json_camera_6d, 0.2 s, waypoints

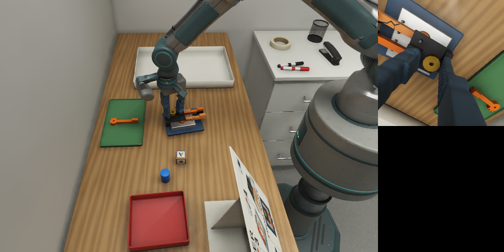R -74 -48 965, -3 69 73, -89 32 -33, 33. Base. Camera 736, 3 -69 -73
{"arm": {"position": [-0.074, -0.048, 0.965], "rotation": [0.461, 0.654, -0.600, -0.887, 0.319, -0.333], "gripper": 0.033}, "base": [0.000, 0.000, 0.000]}

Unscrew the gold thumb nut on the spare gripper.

{"arm": {"position": [-0.075, -0.055, 0.970], "rotation": [-0.079, 0.723, -0.687, -0.996, -0.080, 0.031], "gripper": 0.033}, "base": [0.000, 0.000, 0.000]}
